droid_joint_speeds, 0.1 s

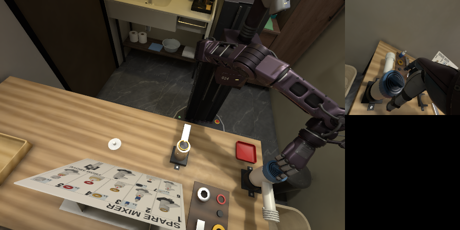R joints 123 -15 -125 54 104 -81 94, 581 97 209, 0 0 -100, 83 -56 0, 60, tips 13 -11 103, 13 88 104, 5 37 63, -8 34 56, -18 33 50. Torso joints 553. Base. Camera 763 -305 693, -57 3 -82, -8 99 10

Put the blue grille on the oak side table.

[-0.09, 0.02, -0.04, 0.12, -0.08, 0.09, 0.14, 0.25, 0.000, 0.000, 0.000, 0.000, 0.000, 0.000, 0.000, 0.000, 0.000, 0.000, 0.000, 0.000, 0.000, 0.000, 0.000, 0.000, 0.000, 0.000, 0.00]
